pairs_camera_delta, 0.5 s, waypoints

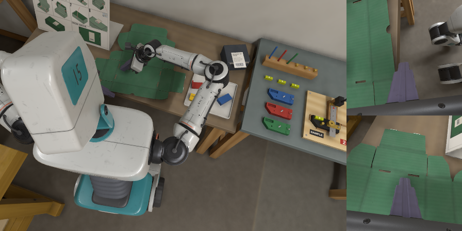R -254 -241 1058, -66 15 74, 18 -92 35, 0. L -300 -100 1005, 42 28 86, -18 96 -23, 0. Base. Camera 929, 5 -36 -93

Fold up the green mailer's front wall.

R: position x=+0 y=+10 z=+12 rotation rx=-1.6 ry=+1.0 rz=-1.0 | L: position x=-1 y=-23 z=-6 rotation rx=+1.4 ry=+13.3 rz=-2.8 | base forward=+0 left=+0 turn_left=+0.0
